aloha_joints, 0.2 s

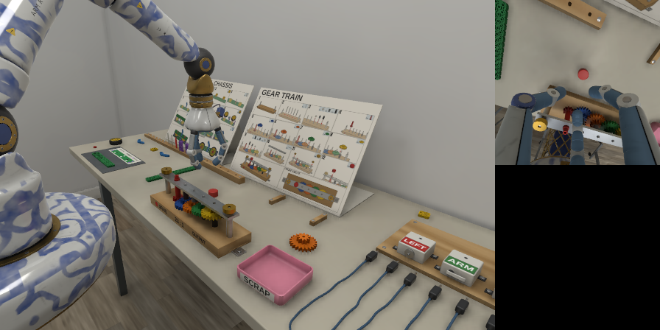R joints -42 38 -37 102 29 50 90, 518 118 109, 1 0 -100, -15 -99 0, 41, tips 0 -29 146, 25 14 147, -25 14 146. Torso joints 537. Base. Camera 65 -557 415, 62 69 -37, 74 -67 1
[-0.733, 0.667, -0.647, 1.772, 0.513, 0.865, 1.574, 0.29, 0.000, -0.029, 0.146, 0.025, 0.014, 0.147, -0.025, 0.014, 0.146, 0.537, 0.000, 0.000, 0.000]

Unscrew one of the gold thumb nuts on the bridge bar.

[-0.910, 0.620, -0.785, 1.870, 0.557, 0.876, 2.027, 0.29, 0.000, -0.028, 0.146, 0.025, 0.014, 0.146, -0.025, 0.014, 0.147, 0.537, 0.000, 0.000, 0.000]
